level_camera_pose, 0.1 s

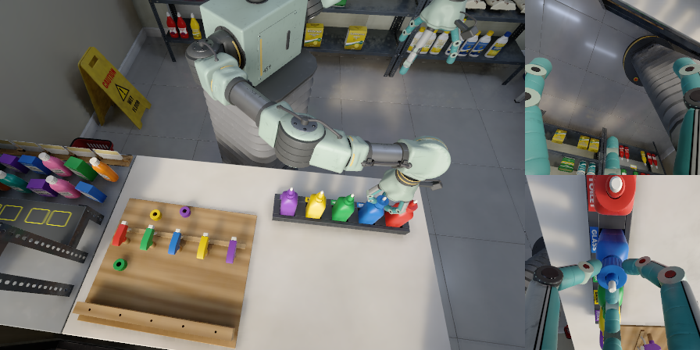R 348 708 301, 0 100 -1, -57 -1 -82, 28, tips 0 -22 145, 19 10 145, -20 11 146. L 425 463 630, 0 100 0, -69 0 -72, 142, tips 0 82 147, 71 -41 147, -71 -41 147. Base. Camera 879, -1 88 48, 100 1 0
R587677325500600499443499418028t500500500i500500500m500500500 L606616408500600500431500428142t500500500i500500500m500500500 B500500500

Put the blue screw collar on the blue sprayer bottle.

R587678325500600499410499456014t500519491i478485486m523485486
